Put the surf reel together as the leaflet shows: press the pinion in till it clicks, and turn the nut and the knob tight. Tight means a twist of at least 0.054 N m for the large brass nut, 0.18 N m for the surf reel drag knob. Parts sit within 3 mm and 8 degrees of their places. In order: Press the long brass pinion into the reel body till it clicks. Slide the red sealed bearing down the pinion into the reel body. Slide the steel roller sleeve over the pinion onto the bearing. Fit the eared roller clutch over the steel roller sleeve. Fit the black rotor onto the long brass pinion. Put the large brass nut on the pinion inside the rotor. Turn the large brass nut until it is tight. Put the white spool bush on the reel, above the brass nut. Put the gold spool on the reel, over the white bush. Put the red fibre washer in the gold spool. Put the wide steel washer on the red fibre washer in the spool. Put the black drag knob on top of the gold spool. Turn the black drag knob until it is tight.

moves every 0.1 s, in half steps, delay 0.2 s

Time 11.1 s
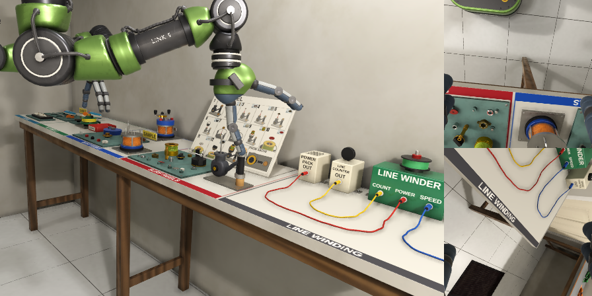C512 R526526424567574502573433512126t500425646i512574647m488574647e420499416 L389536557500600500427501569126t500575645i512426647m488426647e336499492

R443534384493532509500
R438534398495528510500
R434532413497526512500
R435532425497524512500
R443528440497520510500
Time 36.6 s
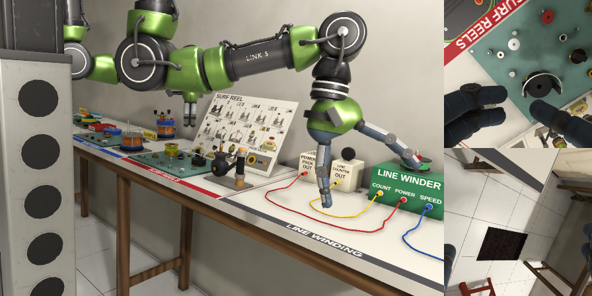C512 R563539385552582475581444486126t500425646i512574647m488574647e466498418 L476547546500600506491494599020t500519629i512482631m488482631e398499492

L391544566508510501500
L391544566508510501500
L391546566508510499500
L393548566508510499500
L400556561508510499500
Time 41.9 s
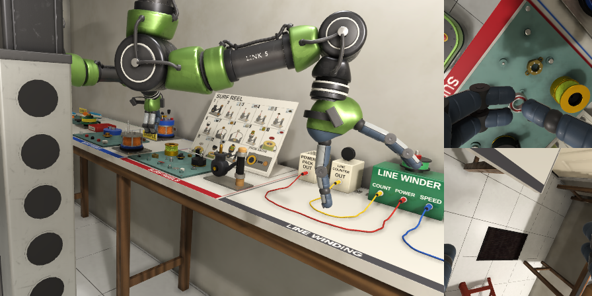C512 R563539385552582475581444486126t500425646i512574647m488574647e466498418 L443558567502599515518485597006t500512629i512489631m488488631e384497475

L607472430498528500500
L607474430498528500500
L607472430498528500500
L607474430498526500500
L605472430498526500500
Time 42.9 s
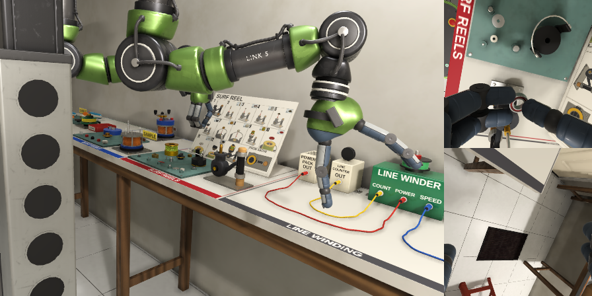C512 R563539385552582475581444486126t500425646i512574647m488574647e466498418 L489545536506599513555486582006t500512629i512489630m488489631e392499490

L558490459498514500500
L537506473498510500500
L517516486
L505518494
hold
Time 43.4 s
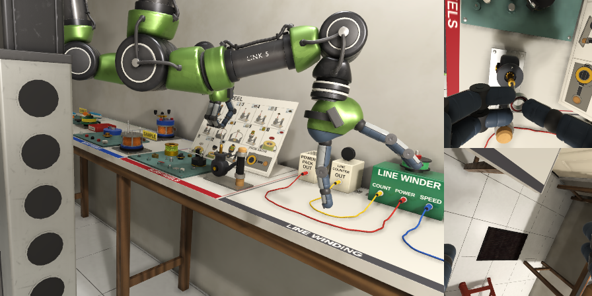C512 R563539385552582475581444486126t500425646i512574647m488574647e466498418 L504543527506599512565486575006t500512629i512489630m488489631e403499492

hold
hold
L496504500501500494500
L494510499501500490500
L494524499
L494536499501500494500
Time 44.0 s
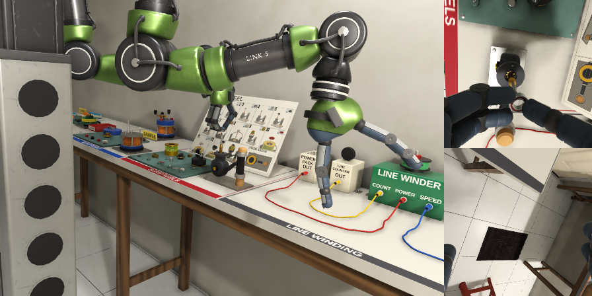C512 R563539385552582475581444486126t500425646i512574647m488574647e466498418 L505545526507599512565486575006t500512629i512489630m488489631e404499492

L496546500
L498546500
L498536500
L498524500
L496516500
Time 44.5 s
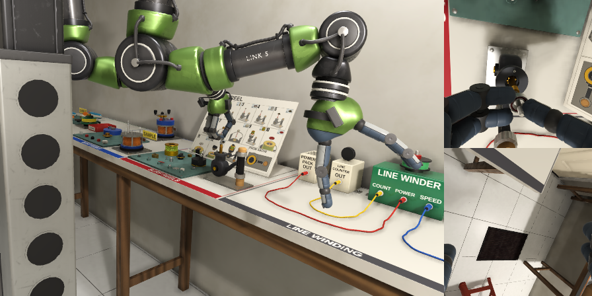C512 R563539385552582475581444486126t500425646i512574647m488574647e466498418 L504553526511599512565483574006t500512629i512489630m488489631e401499492

L498512500
L498510500
L498510500t500492495i500504499
hold
hold
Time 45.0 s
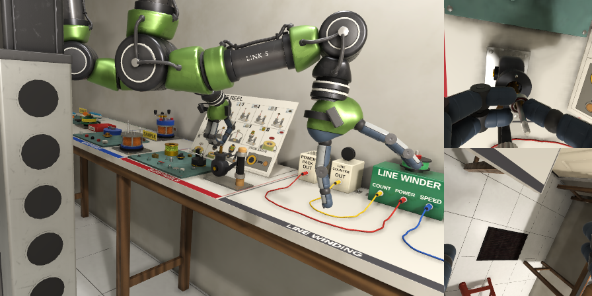C512 R563539385552582475581444486126t500425646i512574647m488574647e466498418 L504557526512599513565483574006t500513629i512490629m488489630e401499492

L498506500t500493496i500503500m500505498
L498502500t500498499i500501500m500502500
L498500500t500501500i500499500m500499500
L498496500t500502500i500498500m500498500
L498486500498500502500t500504500i500496500m500496500
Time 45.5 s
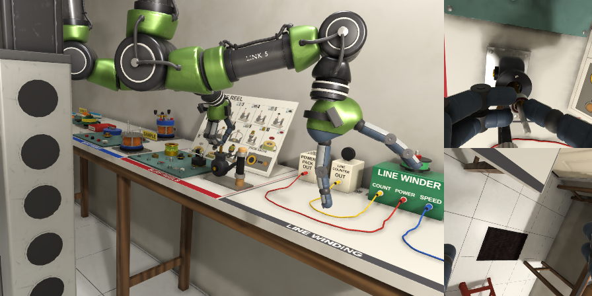C512 R563539385552582475581444486126t500425646i512574647m488574647e466498418 L504557526512599513565483574006t500513629i512490629m488489630e401499492

L498476500493502505500t500505500i500495500m500495500
L502472502489502509500i500495500
L502474504487500513500i500496501
L504478504485500515500
L502482504485500515500
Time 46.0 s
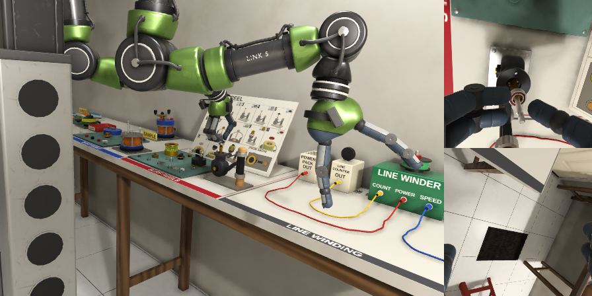C512 R563539385552582475581444486126t500425646i512574647m488574647e466498418 L504554527508599508566488575016t500518629i512485629m488484630e402499492

L502488502489500511500i500499501
hold
hold
hold
hold
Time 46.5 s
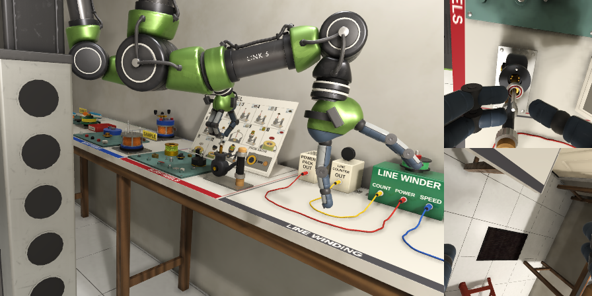C512 R563539385552582475581444486126t500425646i512574647m488574647e466498418 L505551527500600500566500575018t500518629i512483631m488483630e409498494

Lt500505508i500511503m500511503
Lt500487507i500512503m500512503
Lt500487507i500512503m500512503
Lt500487506i500513502m500513502
Lt500496507i500509503m500508503
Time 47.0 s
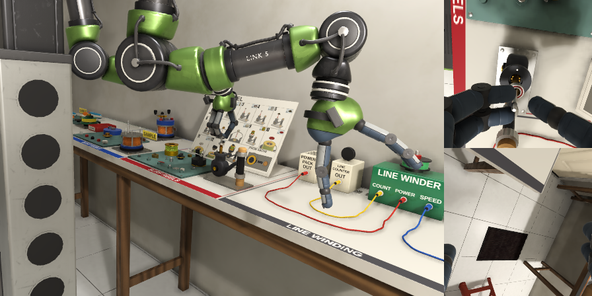C512 R563539385552582475581444486126t500425646i512574647m488574647e466498418 L505551527500600500566500575012t500519635i512489633m488490633e409498494

Lt500501507i500504504m500504504
Li500498506m500499506
Li500496506m500496506
Li500494506m500494506
Li500495504m500495505
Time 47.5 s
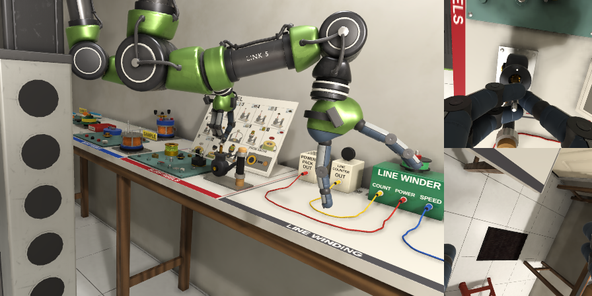C512 R563539385552582475581444486126t500425646i512574647m488574647e466498418 L505551527500600500566500575000t500509645i512498641m488498641e409498494

hold
hold
L498506500
L498512500
L496516500
L496516500i500500501m500499500
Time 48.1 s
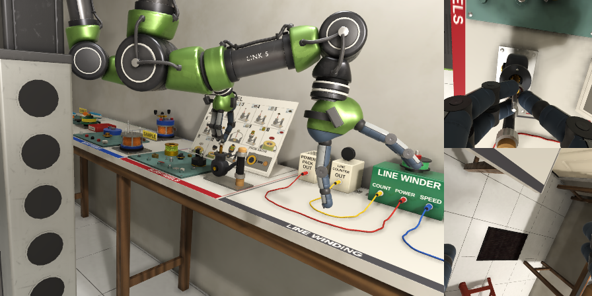C512 R563539385552582475581444486126t500425646i512574647m488574647e466498418 L505551527500600500566500575000t500509646i512492646m488492647e409498494

L496520500i500499502
L498522502i500499503m500497501
L498528502i500498503m500497502
L498532502i500497504m500496503
Lm500496504
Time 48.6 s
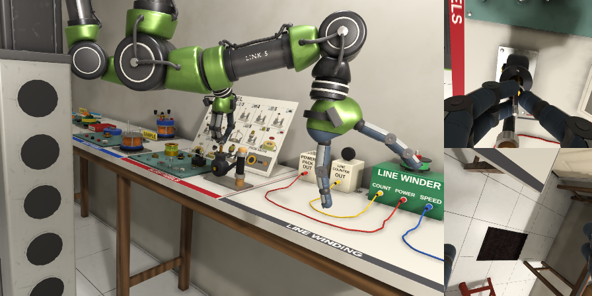C512 R563539385552582476581443486126t500425646i512574647m488574647e466498418 L505552527500600500566500575000t500509645i512493646m488493646e409498494

hold
hold
hold
L498534502i500499499m500498500
L498538502i500498498
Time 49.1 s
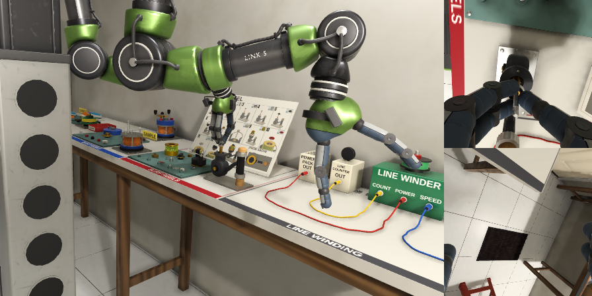C512 R563539384553581476581443486126t500425646i512574647m488574647e466498418 L505553527500600500566500575000t500509645i512493647m488493647e409498494

L498542502t500501500i500497498m500497500
L498540502m500496502
Li500497503m500495503
Lt500500501i500500505m500495505
hold
